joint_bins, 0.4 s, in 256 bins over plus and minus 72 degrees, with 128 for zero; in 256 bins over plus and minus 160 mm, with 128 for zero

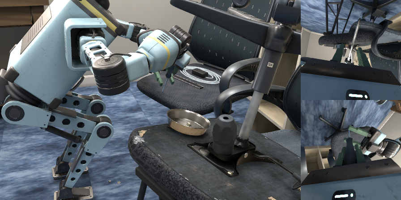R joints 131 93 -77 128 123 -69 -3, 432 -307 744, 15 61 -78, -62 67 41, 26. L joints 115 -2 -86 100 54 -40 21, 422 -276 676, 4 -86 -50, 100 5 0, 40. Torso joints 123. Camera -22 -1484 1227, 27 86 -44, 96 -29 1

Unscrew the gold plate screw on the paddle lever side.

128 131 129 126 130 125 125 0 130 137 131 140 130 124 130 94 128
